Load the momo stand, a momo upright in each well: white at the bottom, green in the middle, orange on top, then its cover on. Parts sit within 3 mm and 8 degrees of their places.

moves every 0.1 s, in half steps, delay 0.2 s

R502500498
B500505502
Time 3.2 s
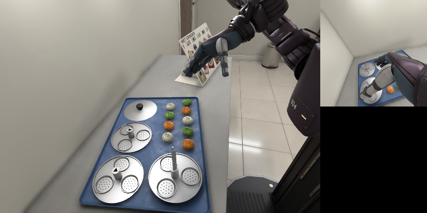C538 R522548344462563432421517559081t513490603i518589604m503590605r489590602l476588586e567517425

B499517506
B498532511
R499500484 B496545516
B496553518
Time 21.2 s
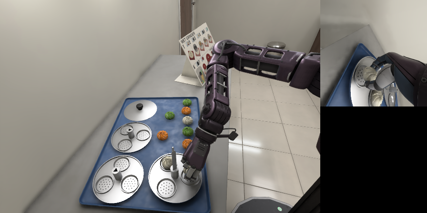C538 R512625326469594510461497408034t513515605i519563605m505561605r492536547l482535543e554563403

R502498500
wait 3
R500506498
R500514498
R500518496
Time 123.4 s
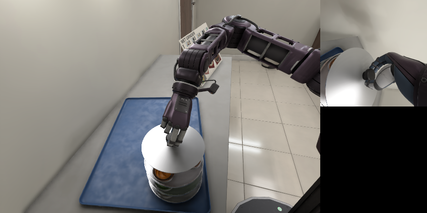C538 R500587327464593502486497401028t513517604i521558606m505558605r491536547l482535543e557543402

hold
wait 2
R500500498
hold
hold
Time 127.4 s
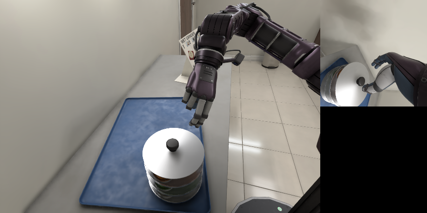C538 R514569330466594501486496401056t513505605i520574606m506573605r491534555l482533550e567536407

hold
hold
hold
hold
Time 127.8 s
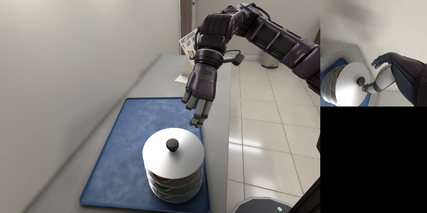C538 R514569330466594501486496401056t513505605i520574606m506573605r491534555l482533550e567536407

hold
hold
hold
hold
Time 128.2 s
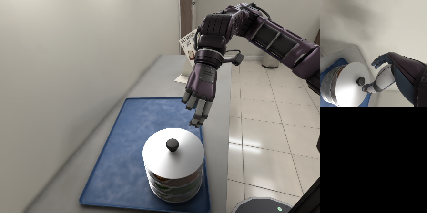C538 R514569330466594501486496401056t513505605i520574606m506573605r491534555l482533550e567536407

done
